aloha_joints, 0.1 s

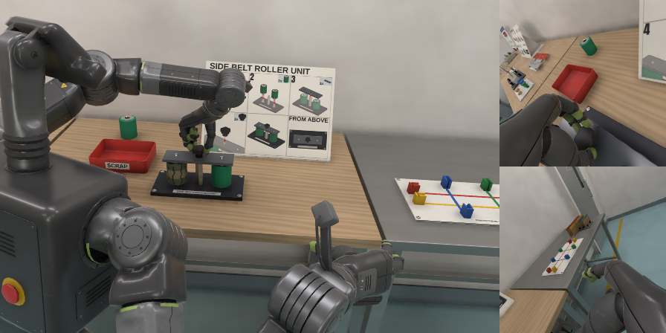R joints -42 28 110 134 -81 73 -112, 204 -507 205, 81 40 -42, 43 -90 -2, 96, tips 15 -12 123, 23 106 124, 6 106 125, -10 40 66, -21 39 60. L joints 123 -14 -109 55 102 -115 143, 521 -37 125, 1 0 -100, -11 -99 0, 28, tips 15 -25 124, 24 -67 125, 6 -69 126, -10 -42 56, -22 -42 51. Torso joints 190. Base. Camera -345 -558 643, 80 34 -49, 42 -91 5
[2.153, -0.245, -1.910, 0.955, 1.787, -2.009, 2.490, 0.29, 0.015, -0.025, 0.124, 0.024, -0.067, 0.125, 0.006, -0.069, 0.126, -0.010, -0.042, 0.056, -0.022, -0.042, 0.051, -0.725, 0.491, 1.926, 2.346, -1.406, 1.271, -1.958, 1.00, 0.015, -0.012, 0.123, 0.023, 0.106, 0.124, 0.006, 0.106, 0.125, -0.010, 0.040, 0.066, -0.021, 0.039, 0.060, 0.190, 0.000, 0.000, 0.000]

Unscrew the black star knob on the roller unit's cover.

[2.145, -0.175, -1.838, 1.105, 1.661, -1.961, 2.363, 0.32, 0.015, -0.023, 0.124, 0.024, -0.069, 0.125, 0.006, -0.071, 0.126, -0.009, -0.041, 0.056, -0.022, -0.041, 0.051, -0.725, 0.489, 1.923, 2.348, -1.408, 1.271, -1.959, 1.00, 0.015, -0.012, 0.123, 0.023, 0.106, 0.124, 0.005, 0.106, 0.125, -0.010, 0.040, 0.066, -0.021, 0.039, 0.060, 0.191, 0.000, 0.000, 0.000]
